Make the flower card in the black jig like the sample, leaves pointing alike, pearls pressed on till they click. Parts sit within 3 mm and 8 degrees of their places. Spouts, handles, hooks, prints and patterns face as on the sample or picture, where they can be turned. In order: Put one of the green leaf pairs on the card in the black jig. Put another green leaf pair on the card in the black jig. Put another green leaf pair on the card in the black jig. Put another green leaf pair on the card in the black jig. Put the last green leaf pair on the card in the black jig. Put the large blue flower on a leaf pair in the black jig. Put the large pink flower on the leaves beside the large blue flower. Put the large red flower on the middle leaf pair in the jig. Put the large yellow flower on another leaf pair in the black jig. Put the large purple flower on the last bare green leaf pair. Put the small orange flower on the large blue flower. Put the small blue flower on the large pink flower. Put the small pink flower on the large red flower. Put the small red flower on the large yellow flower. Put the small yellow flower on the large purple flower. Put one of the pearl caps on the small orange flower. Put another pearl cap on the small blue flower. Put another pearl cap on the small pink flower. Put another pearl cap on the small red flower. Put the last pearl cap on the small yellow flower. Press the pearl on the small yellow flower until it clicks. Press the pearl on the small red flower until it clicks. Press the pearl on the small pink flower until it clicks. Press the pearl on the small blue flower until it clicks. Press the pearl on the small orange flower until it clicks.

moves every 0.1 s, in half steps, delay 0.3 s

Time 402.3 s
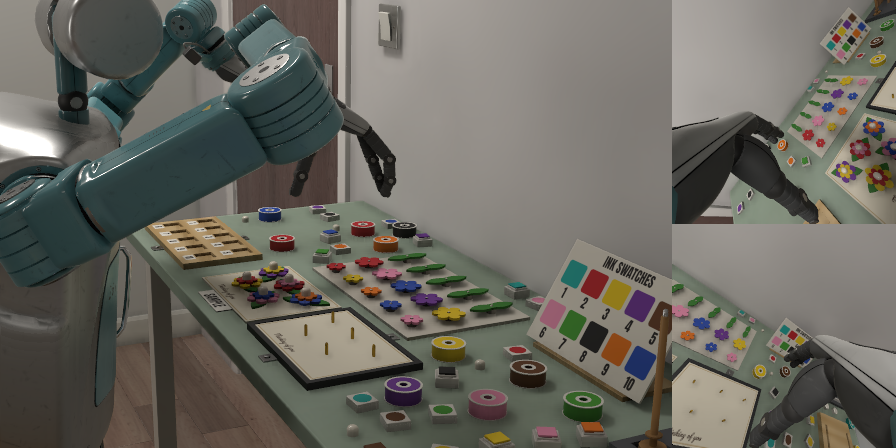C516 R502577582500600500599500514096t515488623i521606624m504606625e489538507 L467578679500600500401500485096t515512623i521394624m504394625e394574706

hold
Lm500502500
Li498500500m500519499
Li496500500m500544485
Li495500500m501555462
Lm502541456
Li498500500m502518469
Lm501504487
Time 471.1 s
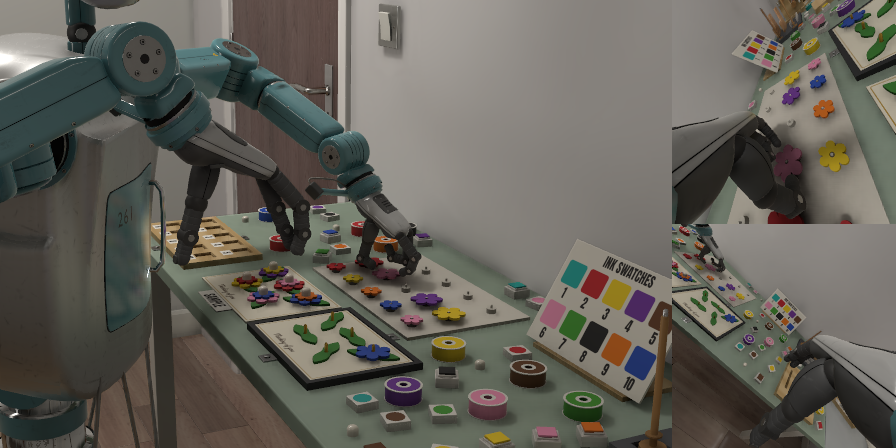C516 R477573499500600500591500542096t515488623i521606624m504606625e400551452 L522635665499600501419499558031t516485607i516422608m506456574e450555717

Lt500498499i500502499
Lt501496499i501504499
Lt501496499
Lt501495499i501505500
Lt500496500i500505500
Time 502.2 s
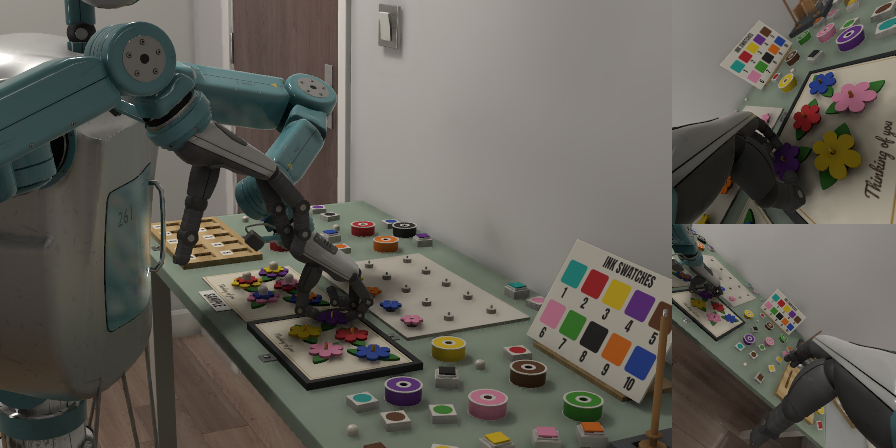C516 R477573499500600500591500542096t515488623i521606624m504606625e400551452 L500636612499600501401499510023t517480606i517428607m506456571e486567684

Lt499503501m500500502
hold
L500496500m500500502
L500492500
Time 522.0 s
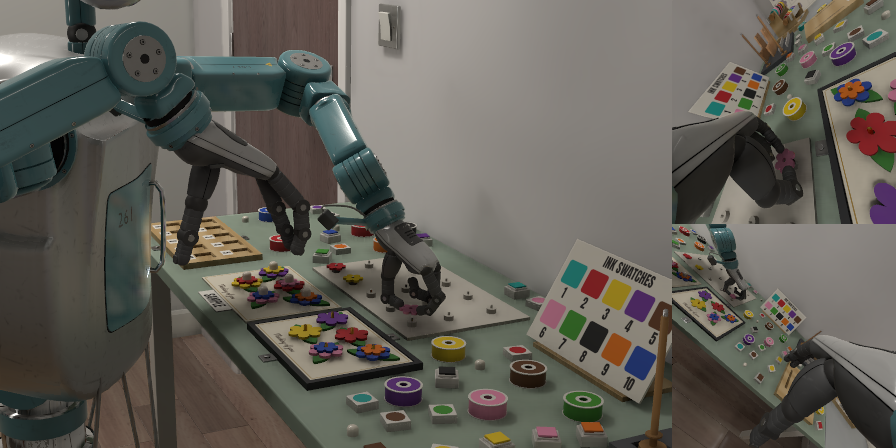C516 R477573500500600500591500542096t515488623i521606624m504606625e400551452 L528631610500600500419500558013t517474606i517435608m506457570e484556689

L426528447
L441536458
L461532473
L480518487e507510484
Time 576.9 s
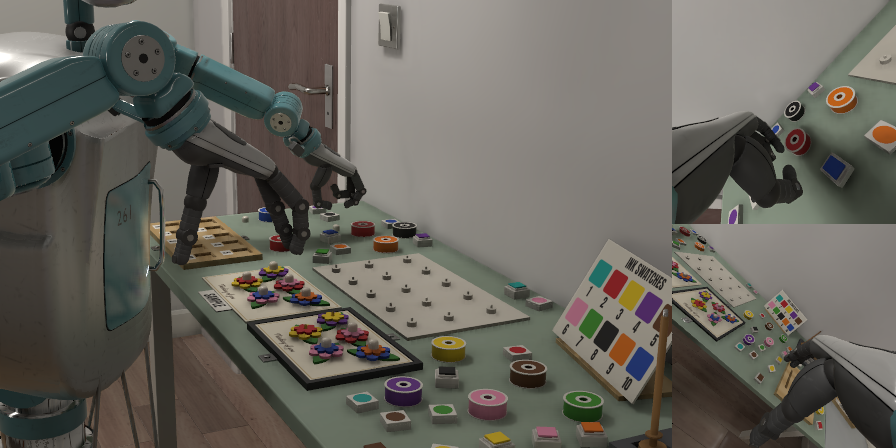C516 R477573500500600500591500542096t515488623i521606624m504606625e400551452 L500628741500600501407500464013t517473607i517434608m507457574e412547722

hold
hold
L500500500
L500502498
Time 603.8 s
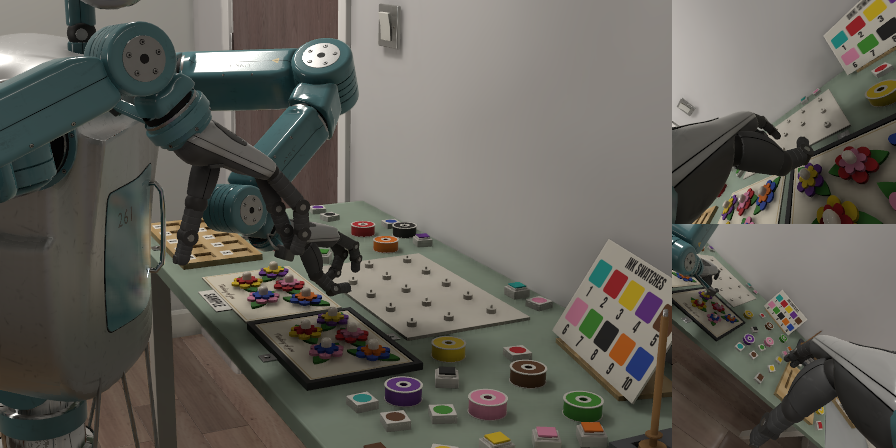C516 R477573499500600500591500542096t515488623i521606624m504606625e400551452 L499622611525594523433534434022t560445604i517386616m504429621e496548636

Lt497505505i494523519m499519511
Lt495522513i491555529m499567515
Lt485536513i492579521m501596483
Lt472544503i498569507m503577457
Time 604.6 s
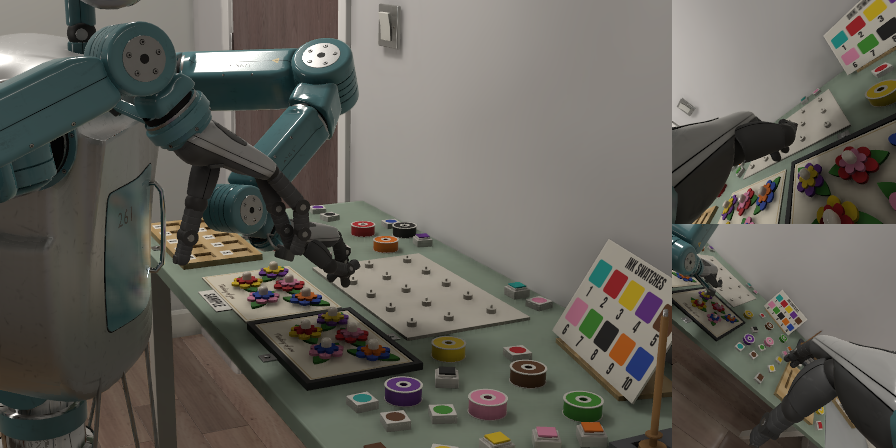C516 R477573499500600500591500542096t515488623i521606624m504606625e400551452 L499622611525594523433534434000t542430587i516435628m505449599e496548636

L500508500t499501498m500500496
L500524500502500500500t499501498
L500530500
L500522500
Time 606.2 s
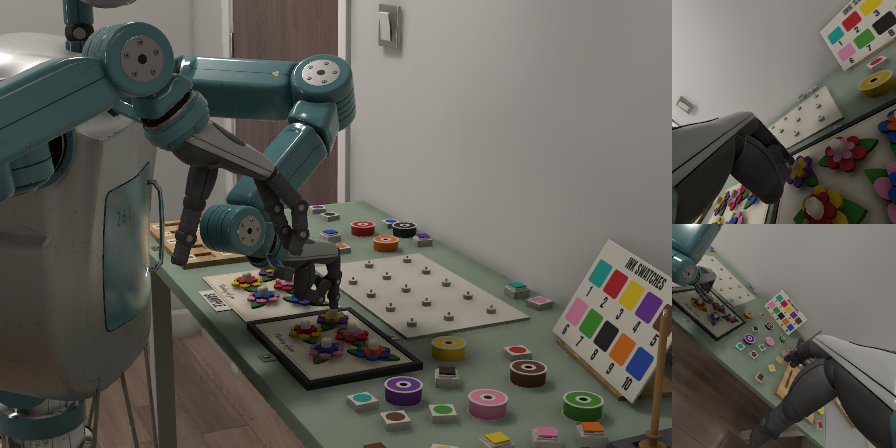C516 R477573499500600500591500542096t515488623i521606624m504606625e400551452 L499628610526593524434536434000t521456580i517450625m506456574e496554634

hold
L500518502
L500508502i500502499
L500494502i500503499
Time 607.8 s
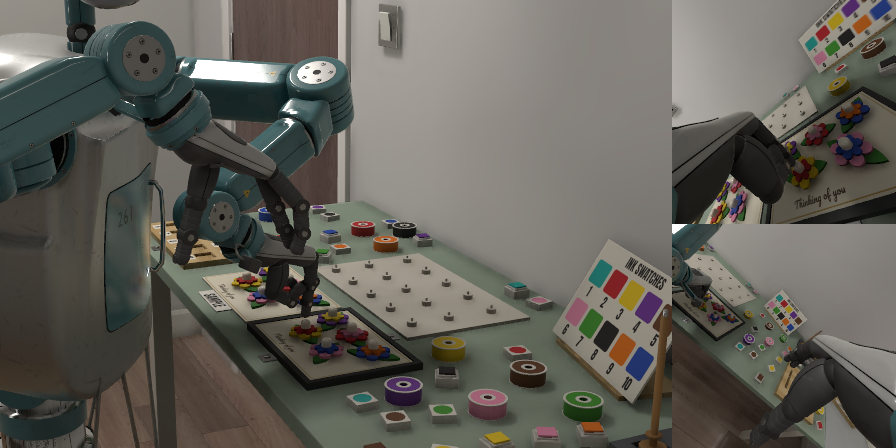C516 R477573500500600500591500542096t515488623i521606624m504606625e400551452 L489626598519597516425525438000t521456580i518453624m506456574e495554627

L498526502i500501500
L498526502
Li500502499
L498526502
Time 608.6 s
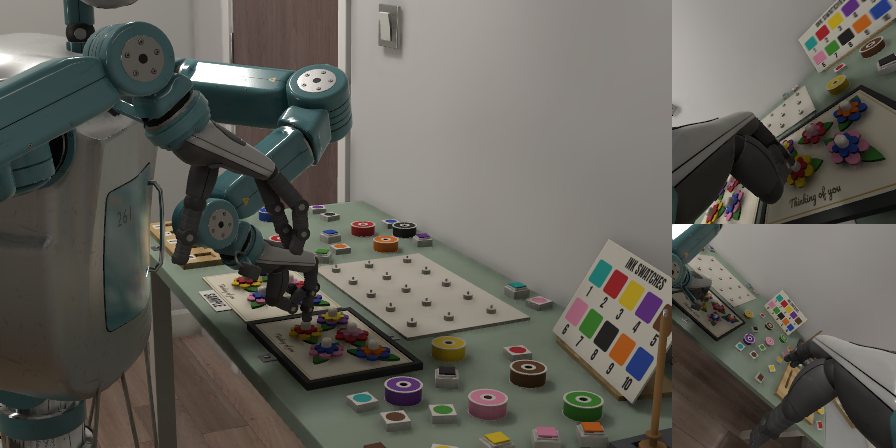C516 R477573500500600500591500542096t515488623i521606624m504606625e400551452 L489628598520597516426526438000t521456580i517452624m506456574e495557627

hold
L498518502
L498508502
L498494502i500503499e500486500
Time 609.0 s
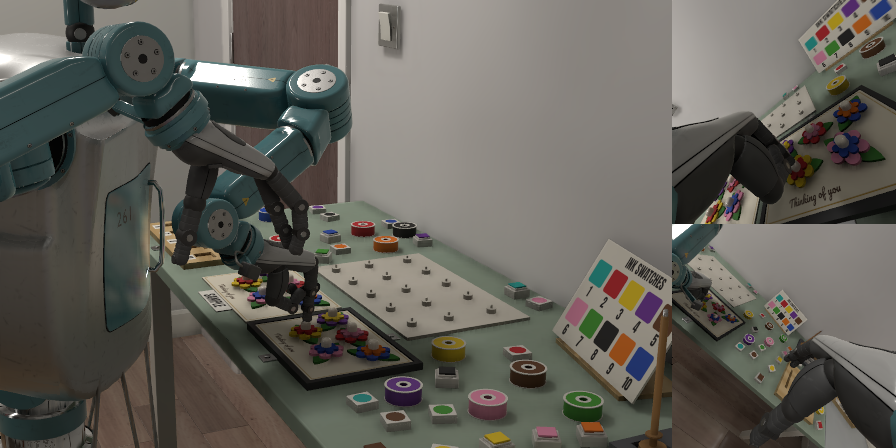C516 R477573499500600500591500542096t515488623i521606624m504606625e400551452 L489628598520597516426526438000t521456580i517451625m506456574e495557627

L500482500e500474500
L512476498502502498500
L530478495504506494500i499500500
L556492490506508492500i500499500e504496510
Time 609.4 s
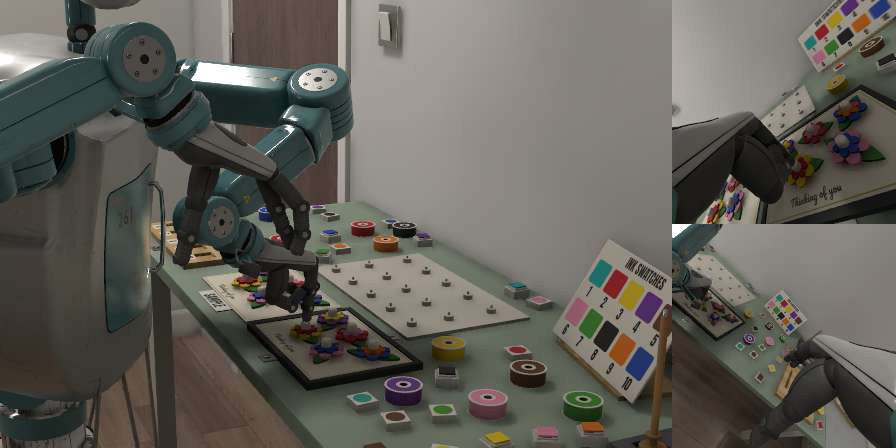C516 R477573499500600500591500542096t515488623i521606624m504606625e400551452 L489627598519597516425525438000t521456580i517452625m506456574e495555627

L575504487506510492500e505514518
L566514488506508492500e504524514
L544516494504508492500e500522506
L520516497i500498501e500520502
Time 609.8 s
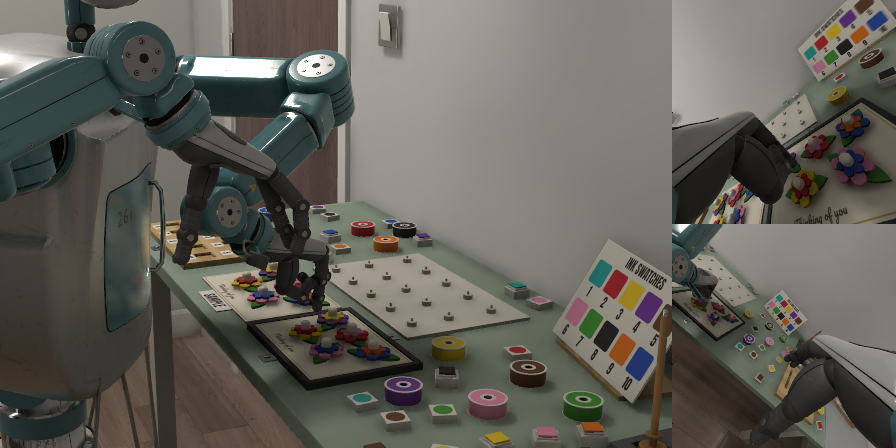C516 R477573499500600500591500542096t515488623i521606624m504606625e400551452 L495623596523596518424529442000t521456580i517453624m506456574e495551628

L508516498e500516502
L502516500e500514502
L500516500e498516500
L498522500500500500500i499499500e498520500
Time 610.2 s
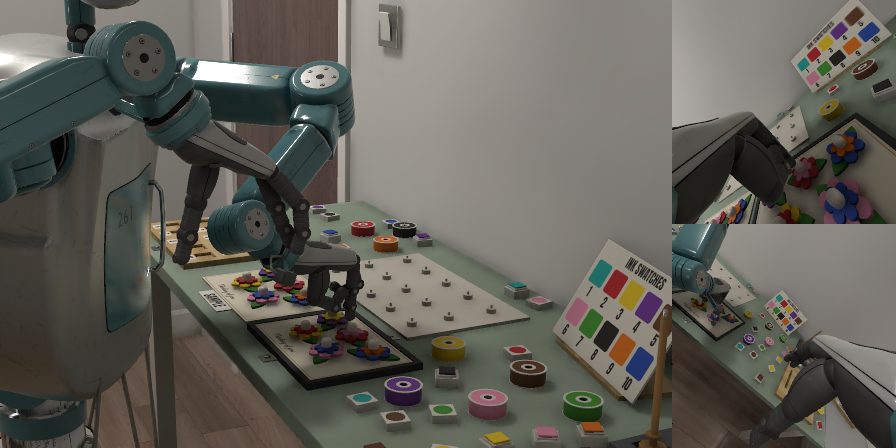C516 R477573499500600500591500542096t515488623i521606624m504606625e400551452 L506626595528594520422534447000t521456580i518454624m506456574e495556630

L498526500e498520498
L498528502e500516500
Li499498501e500516500
hold
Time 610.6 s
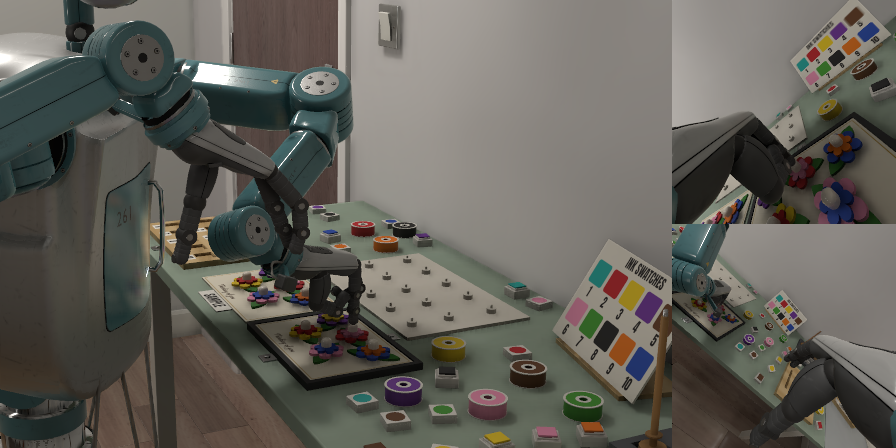C516 R477572499500600500591500542096t515488623i521606624m504606625e400551452 L506628595529594520423535447000t521456580i517452625m506456574e495558630

hold
Li499500500
L500526504i500501500
hold
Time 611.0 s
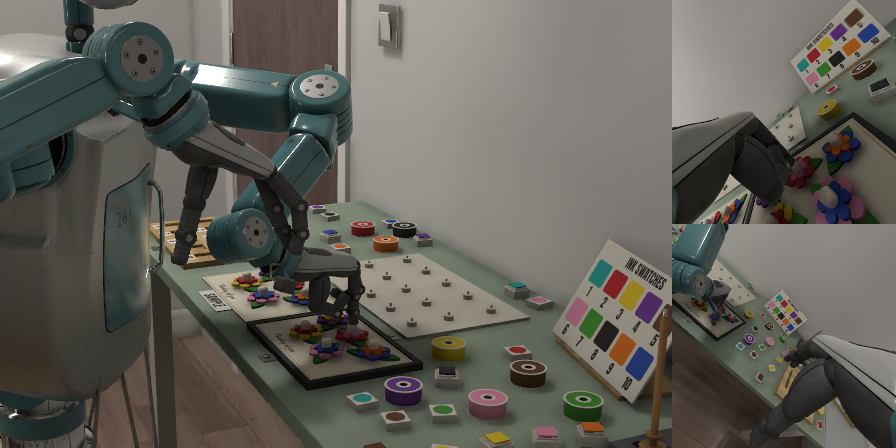C516 R477573499500600500591500542096t515488623i521606624m504606625e400551452 L506628594530593520423536447000t521456580i517451625m506456574e495559630

L500522504i500502499
L500514504
L500504504e500490500
L498488502i500503499e500476498
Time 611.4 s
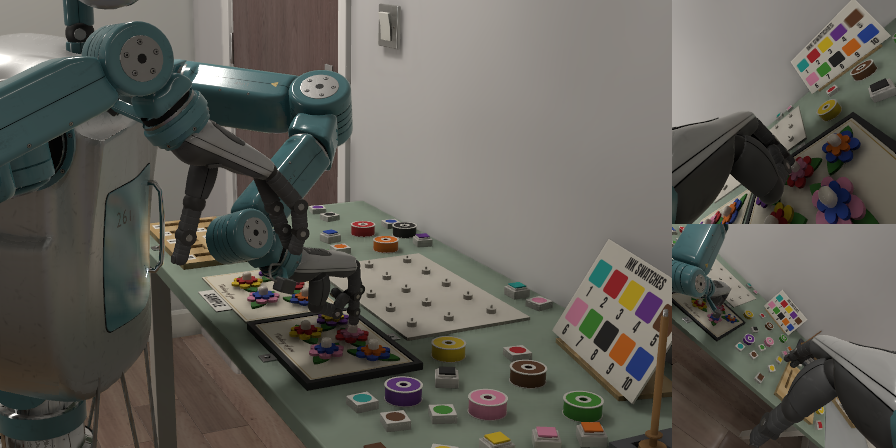C516 R477573499500600500591500542096t515488623i521606624m504606625e400551452 L506628594530593520423536447000t521456580i517450625m506456574e495559630

L494478494i500499501e498472490
L487474482i500501500e495474478
L475486463i500501500e488482456
L464498441i500501500e478494431
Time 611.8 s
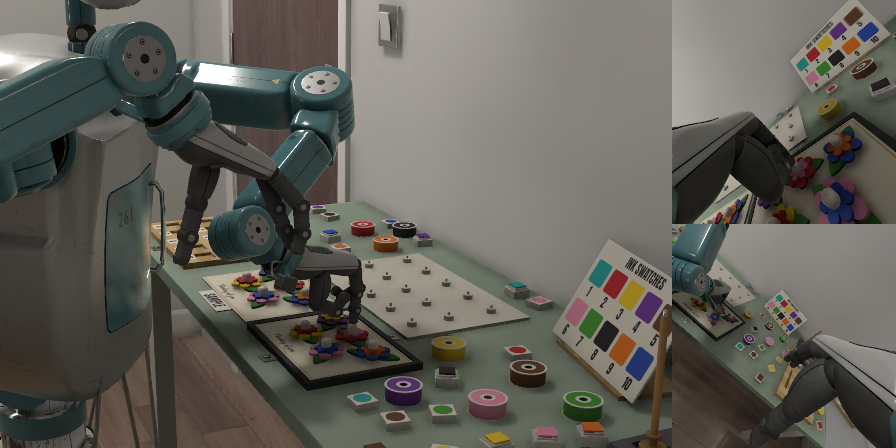C516 R477573499500600500591500542096t515488623i521606624m504606625e400551452 L506627595528594520423535447000t521456580i517452624m506456574e495557630

L460510437e474506429
L468516451e478514445
L483516471
L494514490
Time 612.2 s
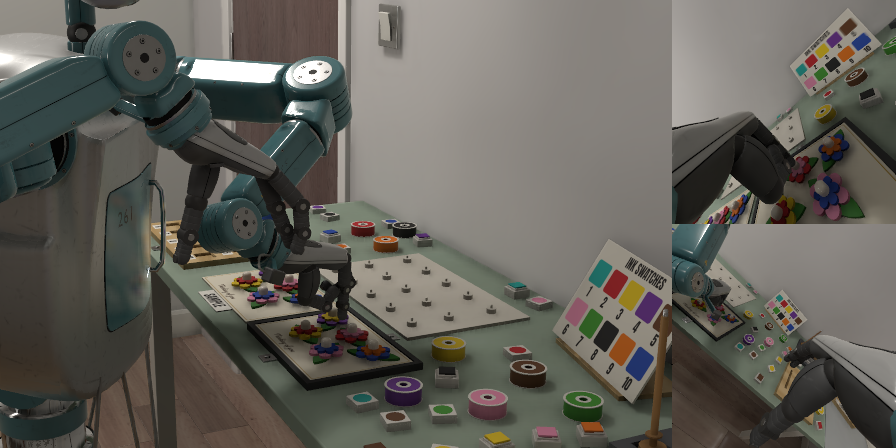C516 R477572500500600500591500542096t515488623i521606624m504606625e400551452 L501624587528594520423534447000t521456580i517453624m506456574e493553622

L500514498
L500516500
L498518500
L498524500e500522502
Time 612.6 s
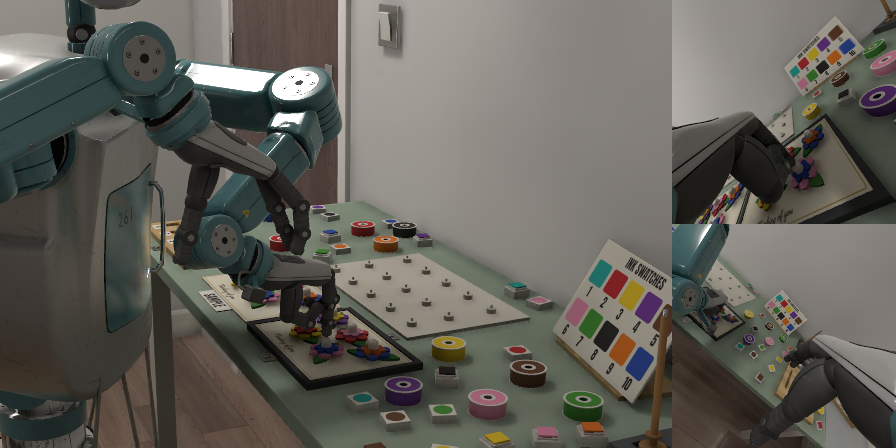C516 R477573499500600500591500542096t515488623i521606624m504606625e400551452 L497627580528594520423534447000t521456580i517452624m506456574e490556614

L500526500e500524504
L500526502
hold
hold
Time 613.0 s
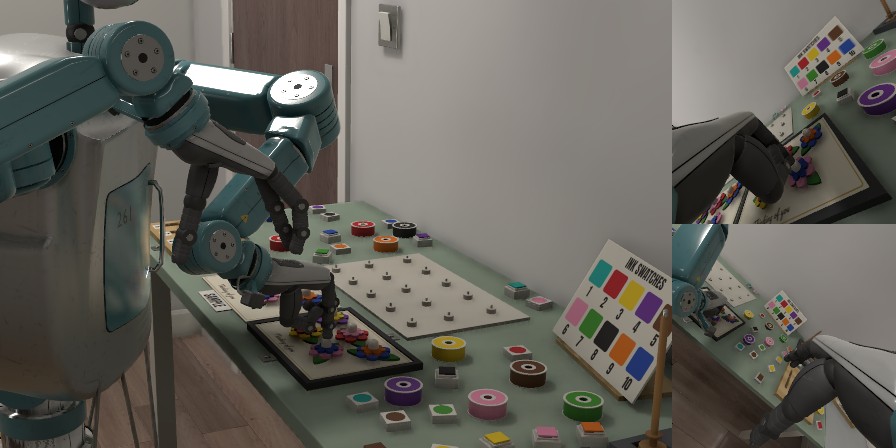C516 R477572499500600500591500542096t515488623i521606624m504606625e400551452 L497628580529593520423535447000t521456580i517450625m506456574e489557613

Li501503499
hold
L500522502i501504499
L500514502
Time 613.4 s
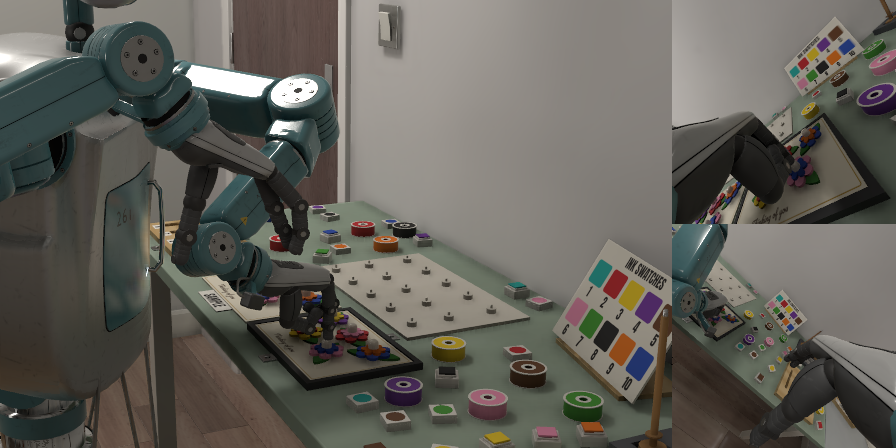C516 R477573500500600500591500542096t515488623i521606624m504606625e400551452 L497628580530593520423536447000t521456580i517450625m506456574e489558614

L500504502e502492500
L500490502i500505498e502478500
L506478500
L518474499
L540482497i500498501e507494518
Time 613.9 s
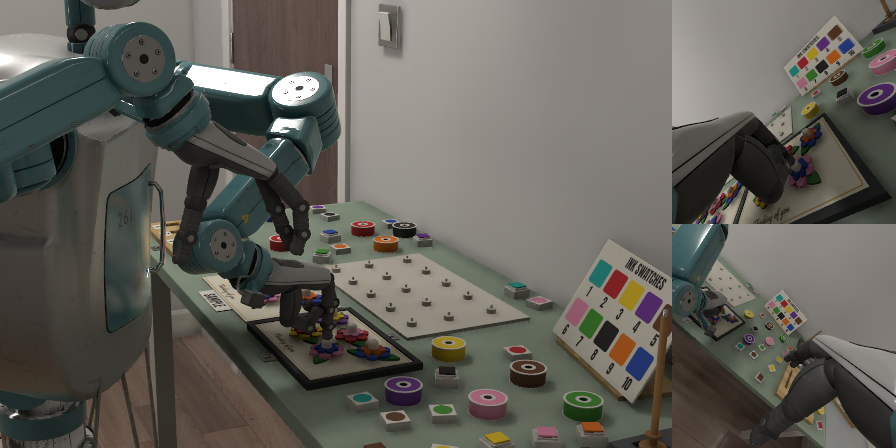C516 R477573500500600500591500542096t515488623i521606624m504606625e400552452 L497628580529594520423535447000t521456580i517451625m506456574e490557614

L566498494i500498501e511512526
L572510494i500498501e511528526
L558516496e507534522
L534516497e503532516
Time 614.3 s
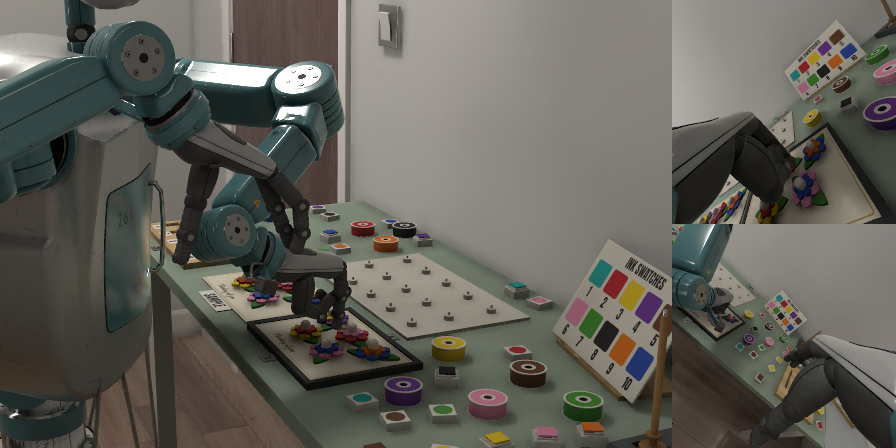C516 R477572499500600500591500542096t515488623i521606624m504606625e400551452 L503623580528594520423534447000t521456580i517453624m506456574e491554616

L514514498e500526508
L504514500e500524506
L500516500e498524504
L498520500e498524504
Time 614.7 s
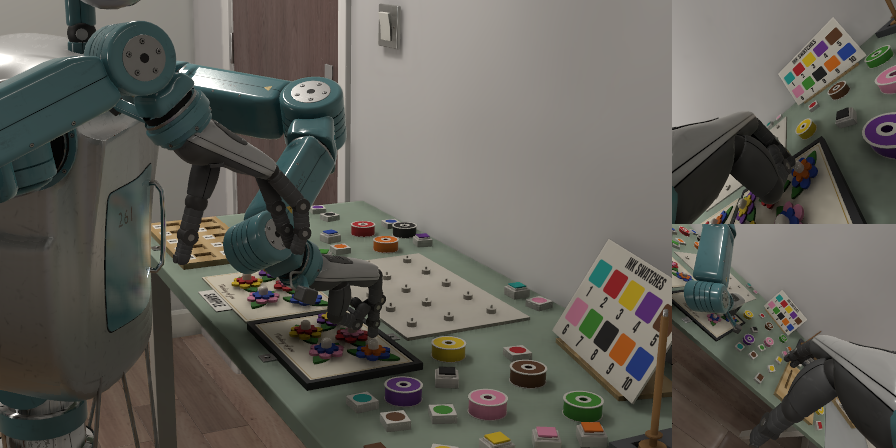C516 R477572499500600500591500542096t515488623i521606624m504606625e400551452 L513626579528594520423534447000t521456580i518452624m506456574e492560620

L498524500e498524504
L500528502i500501500e498524504
hold
L498526502i500502499
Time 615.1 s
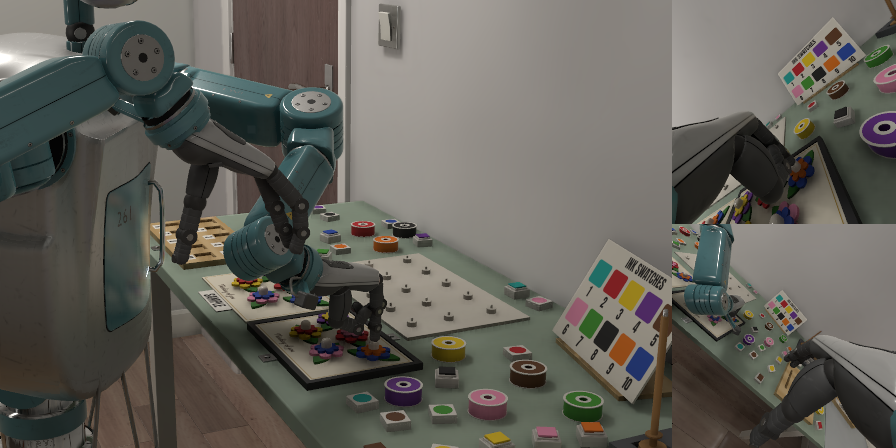C516 R477572500500600500591500542096t515488623i521606624m504606625e400551452 L513628579529594520423535447000t521456580i517451625m506456574e492564621

hold
hold
L498518502i499499500
L498510502
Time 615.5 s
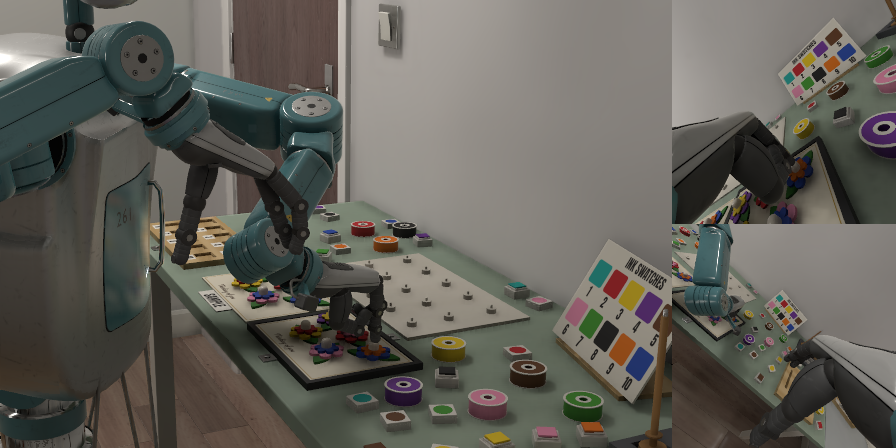C516 R477573500500600500591500542096t515488623i521606624m504606625e400551452 L513628579530593520423536446000t521456580i517452625m506456574e492566621

L498496502e502482498
L498478502e504466498
L496458506496500508500e510458514
L496442512492500514500i500498501e515456535
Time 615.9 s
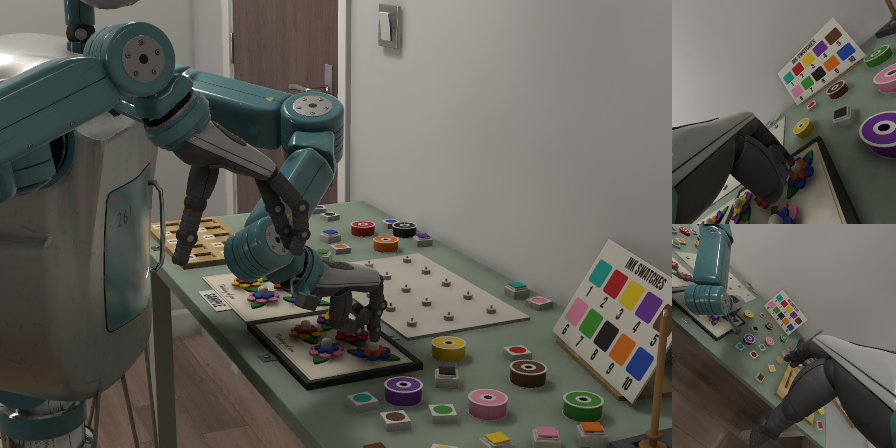C516 R477573499500600500591500542096t515488623i521606624m504606625e400551452 L513628579529594520423535447000t521456580i517452624m506456574e492565622

L493434522487500520500i500498501e518454555
L491430530485500522500e516442563
L491432532483500523500e510426564
L489440532485500524500e504424564
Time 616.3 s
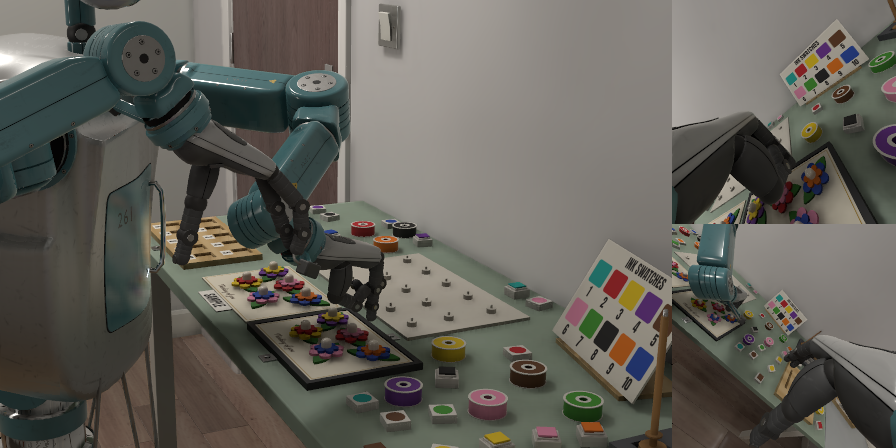C516 R477573499500600500591500542096t515488623i521606624m504606625e400551452 L512619580522596516421527446000t521456580i517453624m506456574e494558625

L491458526487500522500e498440550
L495472516489500518500e499466542
L498486508494500512500e499486524
Le500496508
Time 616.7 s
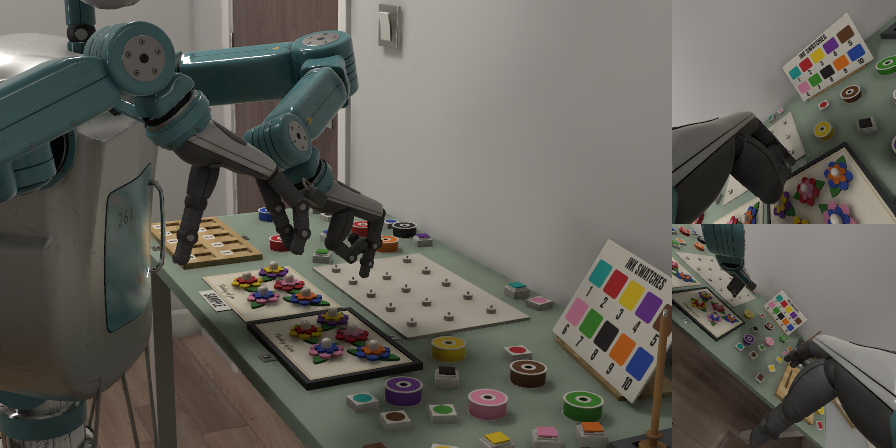C516 R477573499500600500591500542096t515488623i521606624m504606625e400551452 L509605587506600504418508444000t521456580i517452625m506456574e496544638

hold
hold
Lt500500503i499497501
Lt499502518i499483504m500499511
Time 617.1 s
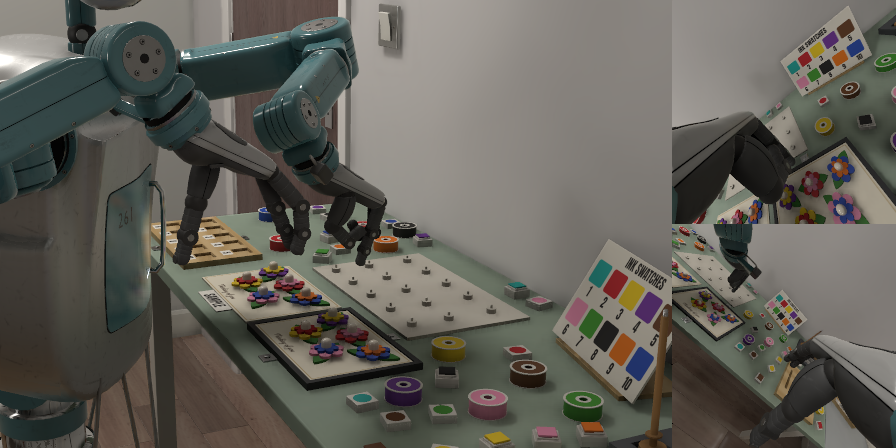C516 R477573499500600500591500542096t515488623i521606624m504606625e400552452 L509603588499600500417500444000t521456580i517452625m506456574e496539644

Lt497519538i500464504m499491532
Lt496542540i502455500m498462547
Lt496552524i504461496m498441537
Lt498537506i504475495m499448517
Lt499520498m500474502
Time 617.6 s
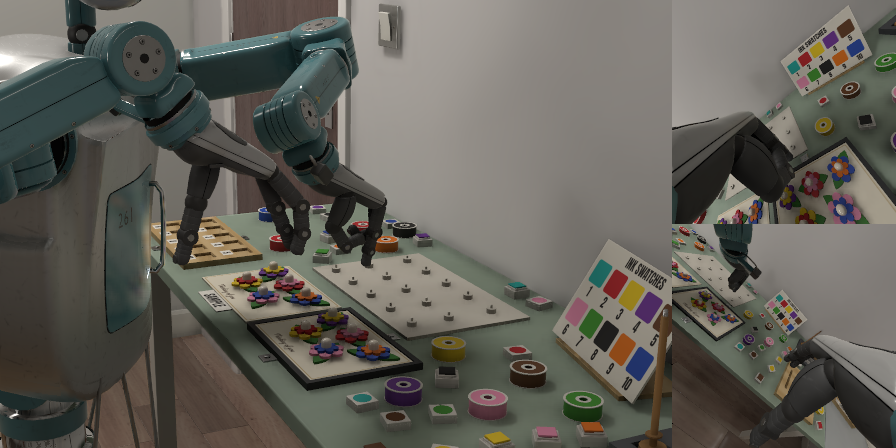C516 R477573499500600500591500542096t515488623i521606624m504606625e400552452 L509603588500600500417500444000t520459600i516435628m506456588e496539644

Lm500490499
hold
Lm500497500
hold
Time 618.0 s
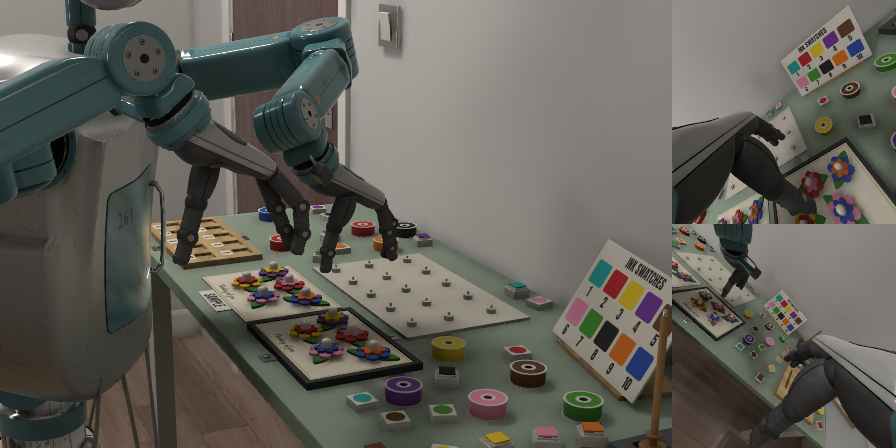C516 R477573499500600500591500542096t515488623i521606624m504606625e400552452 L509603588500600500417500444096t516508624i521398625m504398625e496539644

hold
hold
hold
hold
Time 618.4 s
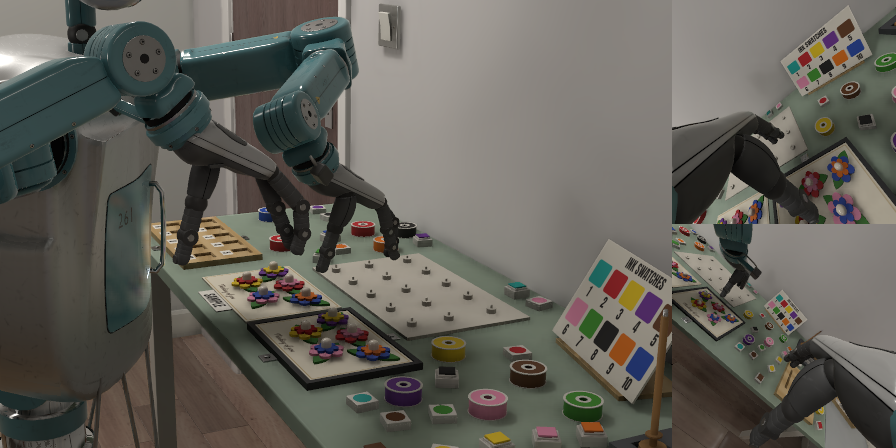C516 R477573499500600500591500542096t515488623i521606624m504606625e400552452 L509603588500600500417500444096t515512623i521396625m504394625e496539644

hold
hold
hold
hold
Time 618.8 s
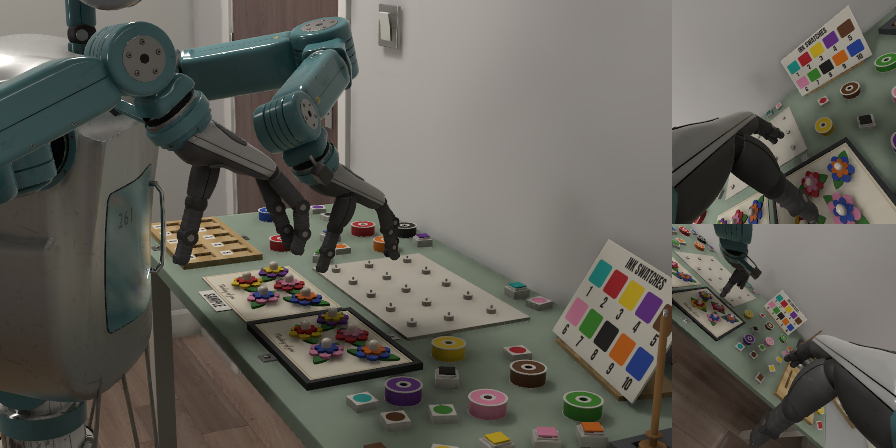C516 R477573499500600500591500542096t515488623i521606624m504606625e400552452 L509603588500600500417500444096t515512623i521396625m504394625e496539644

done
